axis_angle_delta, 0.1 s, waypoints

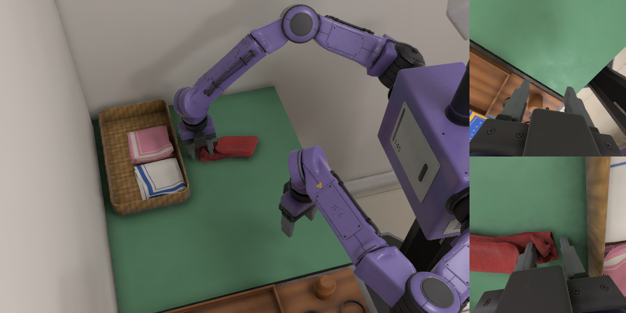R 596 -283 795, -8 0 -100, 100 6 -8, 42. L 417 77 931, 0 0 -100, -87 -49 0, 59. Base. Camera 688 678 1976, -12 -61 -78, -98 19 1

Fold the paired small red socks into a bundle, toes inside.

right position: -0.8 0.0 -0.1; rotation: -0.21 0.98 -0.03 1.2; gripper: 3.1
left position: 0.0 -0.1 0.0
base: 0.0 0.0 0.0
